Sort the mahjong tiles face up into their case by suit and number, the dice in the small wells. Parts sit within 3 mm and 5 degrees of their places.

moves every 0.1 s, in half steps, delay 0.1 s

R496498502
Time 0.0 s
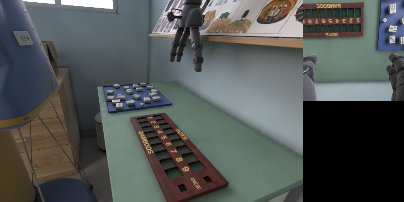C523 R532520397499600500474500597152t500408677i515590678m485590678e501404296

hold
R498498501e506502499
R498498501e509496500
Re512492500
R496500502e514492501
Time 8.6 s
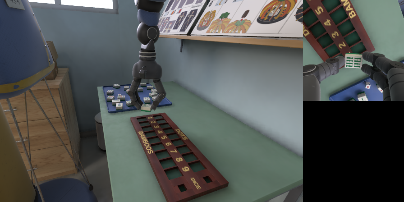C523 R497564390500600501402499522036t500470676i515529678m485529678e521409312

R527498394499470498500e469502380
R527498394497470499500e465502380
R527496394497470499500e458504384
R527496394497472499500e452506383
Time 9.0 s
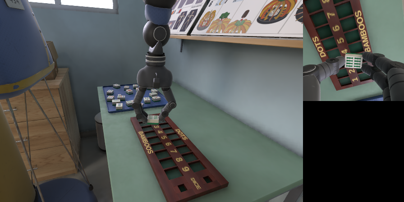C523 R504564363500600500400500496036t500470676i515529678m485529678e511409280

R526498393497472499500e447508385
R526498397497472499500e445512391
R525496404497472499500
R521496421497478499500e448542396
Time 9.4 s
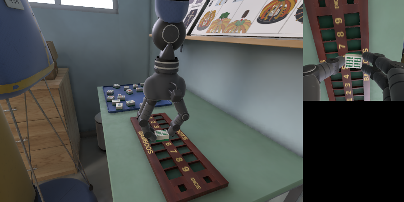C523 R510564344500600500402500478036t500470676i515529678m485529678e502410261

R514498438499482498500e454566407
R509508459498488501500e471560434
R506514478497494499500e489546467
R502522495e500548479
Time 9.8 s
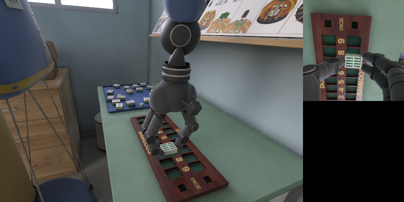C523 R513566331500600500406500466036t500470676i515529678m485529678e493422242

R498522501e502550483
R497514499e500536487
R497504499
hold
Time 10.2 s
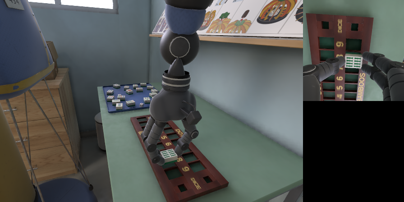C523 R513569331500600500406500466036t500470676i515529678m485529678e493429240

hold
hold
hold
R499496503
hold
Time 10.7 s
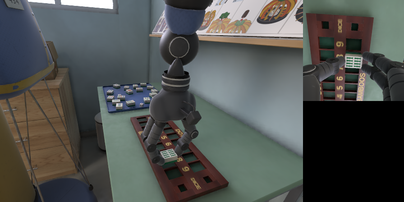C523 R513569331500600499406500466036t500470676i515529678m485529678e493429240

hold
R496496502
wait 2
R497510504e500528491
R498520505500498500500e500548484
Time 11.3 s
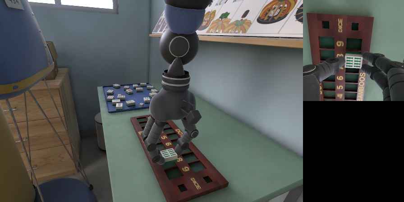C523 R513569331500600499406500466036t500470676i515529678m485529678e493429240

R499520503e499546485
R498510501e495532482
R496506502e495528487
R496504502e494524485
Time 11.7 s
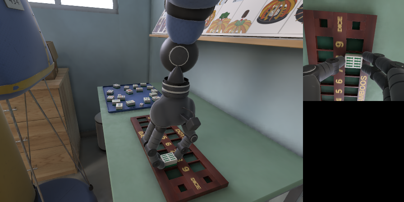C523 R513573332500600500406500466036t500470676i515529678m485529678e494438238

hold
hold
R496498502500500500500
hold
hold
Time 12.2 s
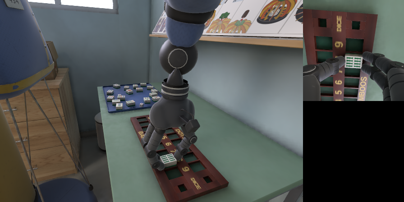C523 R513574332500600500406500466036t500470676i515529678m485529678e494439238

hold
Rt500503499i500497499m500497499
Rt500501500i500499500m500499500e493516488
Rt500498500i500502500m500502500
Rt500497500i500503500m500503500
Rt500496500i500504500m500504500
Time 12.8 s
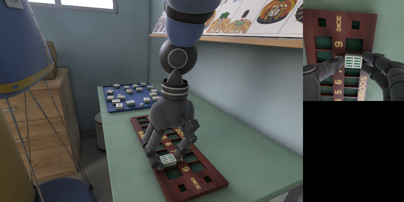C523 R513574332500600500406500466038t500469677i515529678m485529678e493441237

Rt500495500i500506500m500506500
Rt500496500
R498496501t500497500
hold
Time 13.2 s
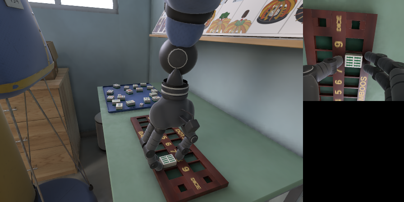C523 R513574332500600500406500466049t500464677i515536678m485535678e493441237

hold
R498490501e492512489
R498478501e488512486
R496468509500498500500
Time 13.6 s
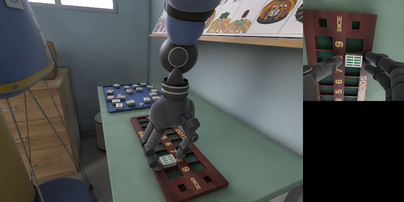C523 R513573331500600500406500466051t500463677i515536678m485536678e493442236

R495464521500494500500
R492470541500486500500
R490476560500478500500
R487484580500470500500
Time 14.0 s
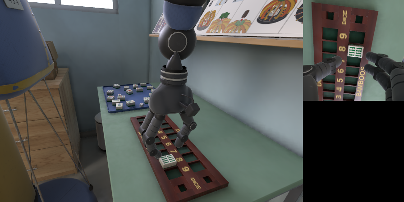C523 R512566339500600500410500457051t500463677i515536678m485536678e497439241

R484492593500464500500e560482581
R482496601500462500500e564482597
R480496602500462500500e560488597
R480498602500462500500e555498597
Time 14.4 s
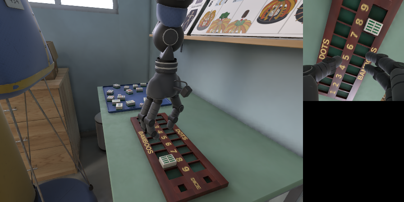C523 R509565357500600500423500437051t500463677i515536678m485536678e508435257

R482496601500462500500e550496596
R482498601501462502500e544494597
R482498601503462501500e537498598
R480496602502460499500e534498600
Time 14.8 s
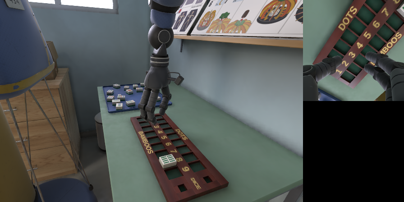C523 R506566378499600499444499417051t500463677i515536678m485536678e519433280

R482496601502462499500e529498603
R482498601502462499500
R482496601502462499500
R480498602500462500500
